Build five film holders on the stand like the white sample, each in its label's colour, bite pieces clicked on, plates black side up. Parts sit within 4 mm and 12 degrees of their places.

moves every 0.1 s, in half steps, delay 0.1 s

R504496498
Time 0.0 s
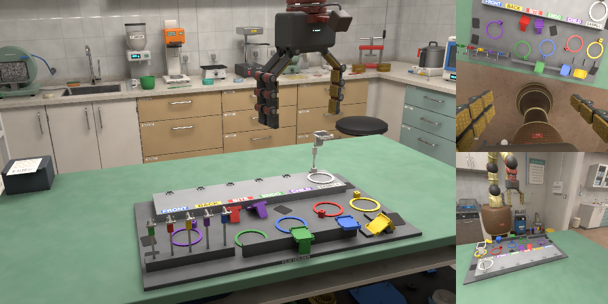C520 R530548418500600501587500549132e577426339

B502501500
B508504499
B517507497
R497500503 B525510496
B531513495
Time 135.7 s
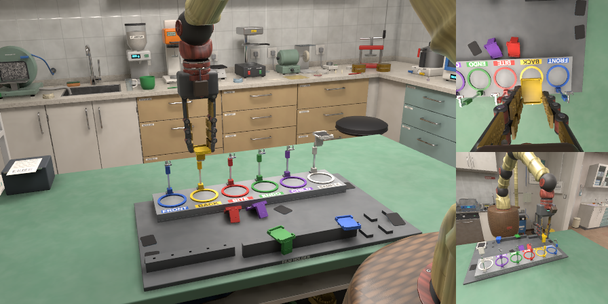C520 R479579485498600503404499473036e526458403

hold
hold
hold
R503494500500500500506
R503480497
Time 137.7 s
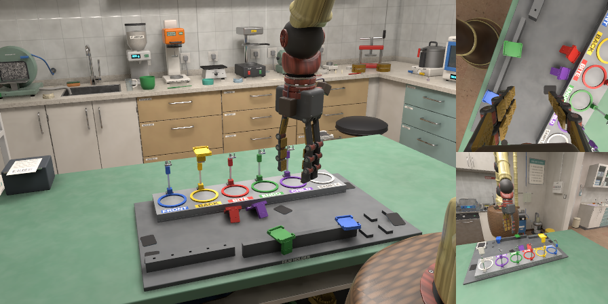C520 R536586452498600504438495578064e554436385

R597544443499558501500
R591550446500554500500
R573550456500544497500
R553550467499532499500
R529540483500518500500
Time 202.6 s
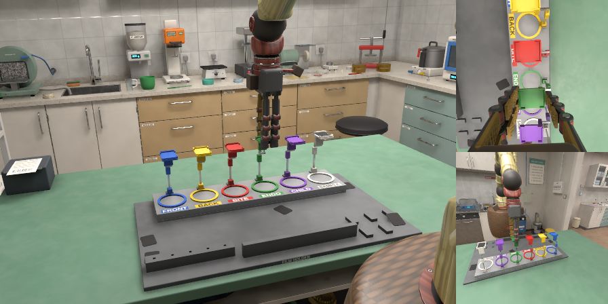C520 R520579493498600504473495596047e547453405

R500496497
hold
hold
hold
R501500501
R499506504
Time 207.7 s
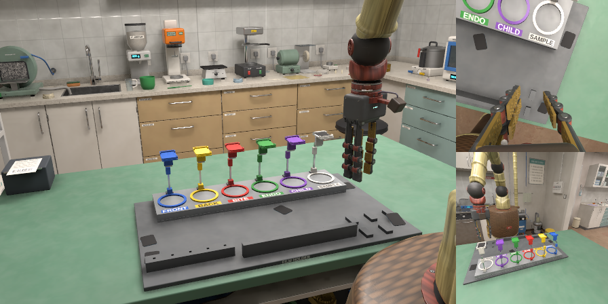C520 R578594463501600500588499548043e574445395

R578562455499554501500
R561558464497542500500
R542552473499528499500
R519538485501514499500
R505524491501506499500
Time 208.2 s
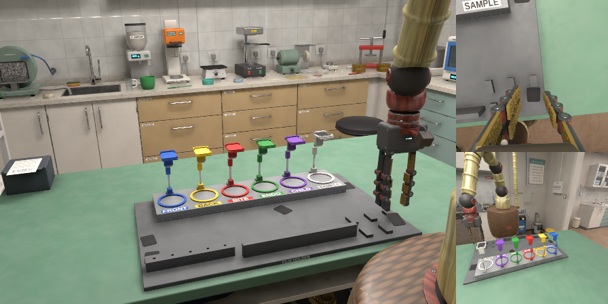C520 R593609456500600499599500517043e583452400

R498508496
Re503504517
hold
hold
R501496499
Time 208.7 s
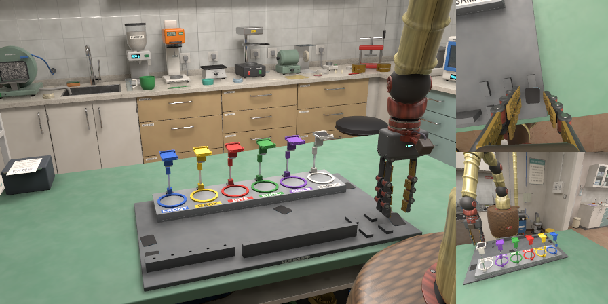C520 R592610455500600499599500516043e583453401

hold
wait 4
R497496497
hold
hold
hold
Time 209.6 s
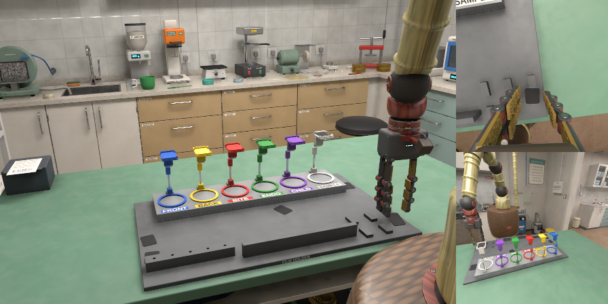C520 R592610456500600499599500516043e583453401

R500504497
R500512497
R500516497
R500512497500500500484
R500506497
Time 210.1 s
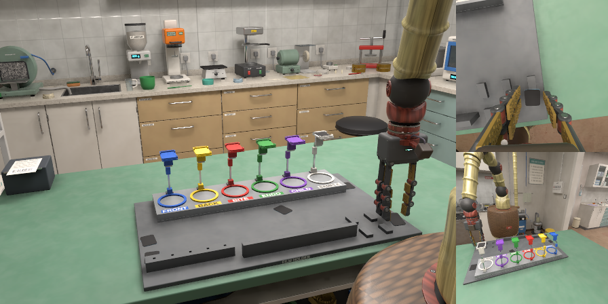C520 R593613456500600498599500516043e583455403

hold
hold
hold
hold
R499498499
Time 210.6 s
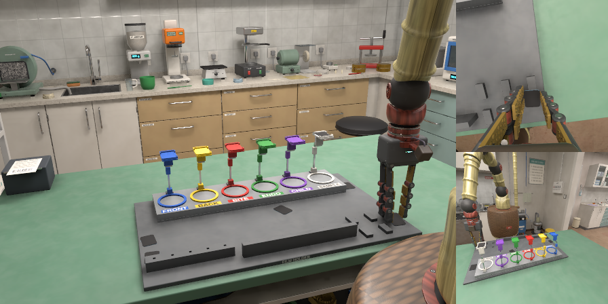C520 R593614456500600499599500516030e583455403

R499498499500500500496
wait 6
R494480500
R483462506
R460440520
R435432532500498500500
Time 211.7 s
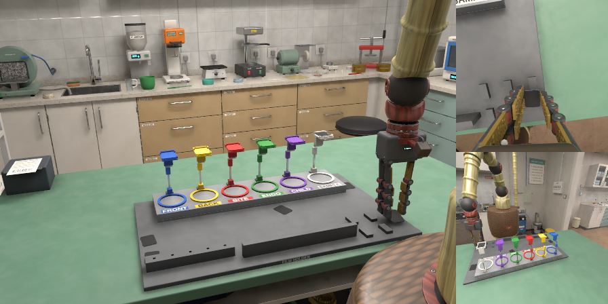C520 R591609457500600499599500516030e581452401

R418428544500496500500
R411432548500496500500
R410434550501496501500
R410436550501496501500
R410440547500496503500
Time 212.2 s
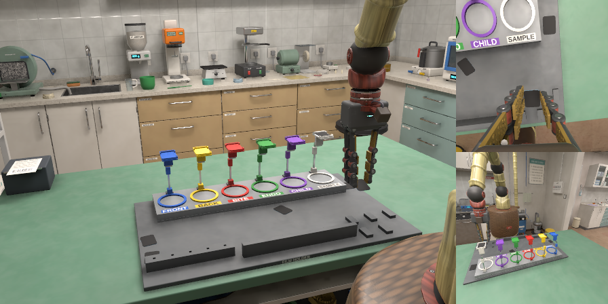C520 R569593469501600499598499519030e568446398

R408442549500496503500
R405444549501496501500
R403444552501496501500
R403448552501496501500
R404452553501496501500
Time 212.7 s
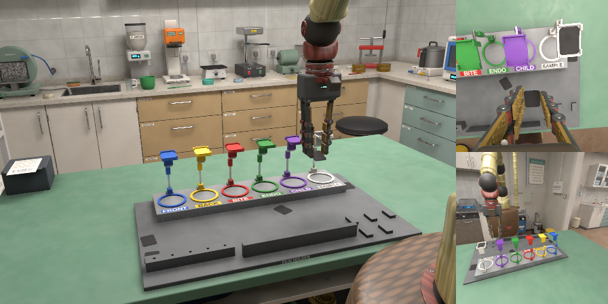C520 R545579481500600499597500523030e557446400

R404456553501496501500
R404462550501496501500
R417480543501496501500
R436500533
R465514520
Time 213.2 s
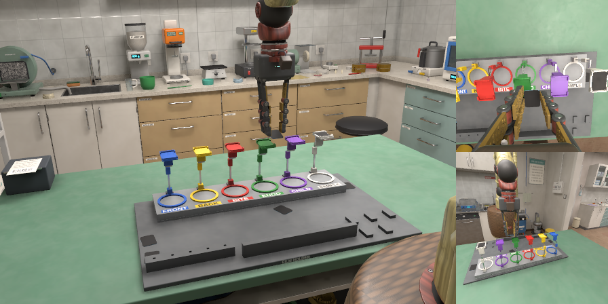C520 R522571494501600500597500526030e547453406

R489516506
R501510499
hold
hold
hold
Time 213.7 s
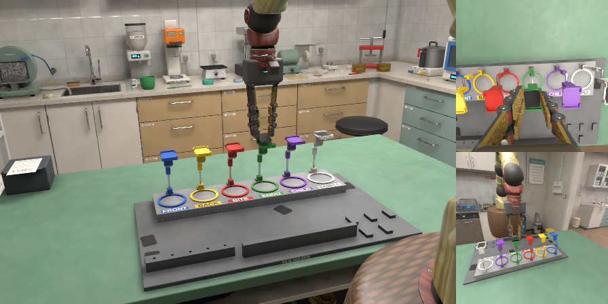C520 R519574496500600500597500526030e546454407

hold
hold
hold
hold
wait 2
R503496497
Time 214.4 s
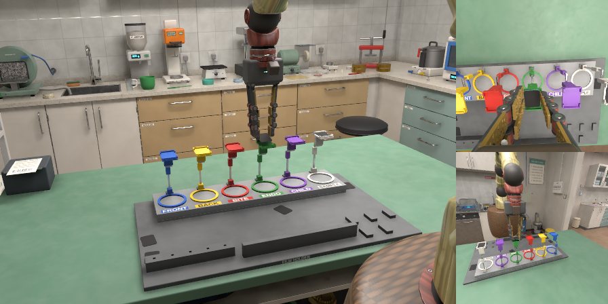C520 R519574496500600500597500526030e546455407

hold
hold
R503498497
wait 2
R501500499500498500500
R501506499
R501508496
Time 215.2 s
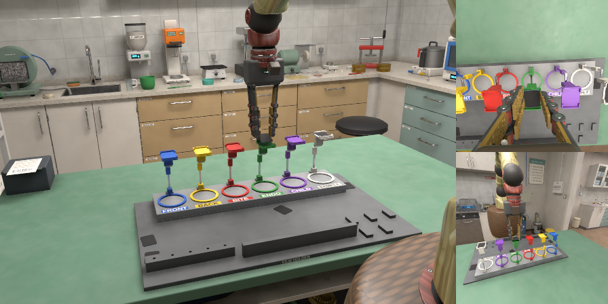C520 R520575496500600500596500527030e546455407

R501506493
R503500491
R504498487
R504496487
R502496489
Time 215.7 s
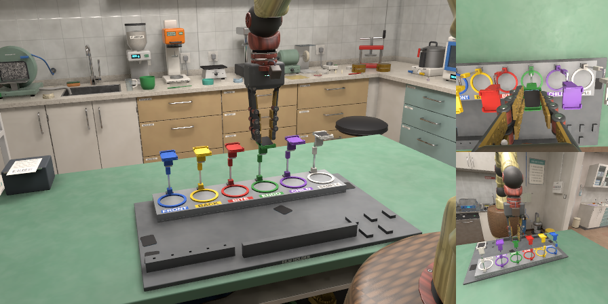C520 R520576494500600500596500527030e547454406

hold
hold
hold
hold
hold
